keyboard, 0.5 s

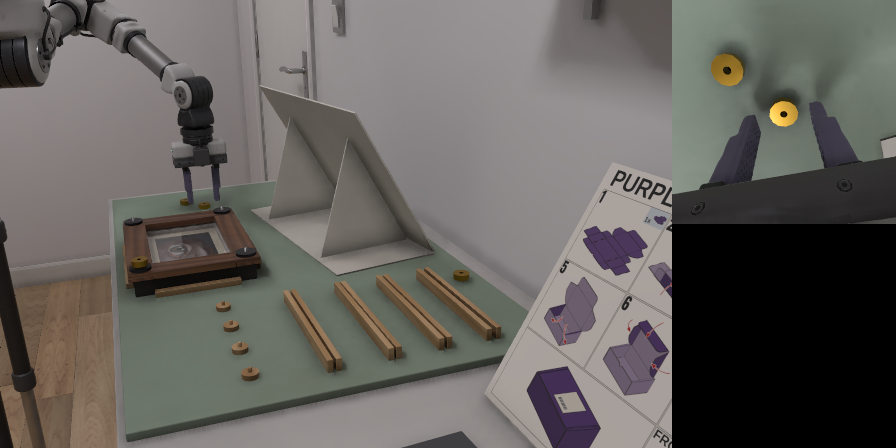R -304 414 1447, 0 100 0, 95 0 31, 46. Base. Camera 456, -1 32 95, 100 4 0

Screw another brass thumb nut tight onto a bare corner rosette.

> f13 s1
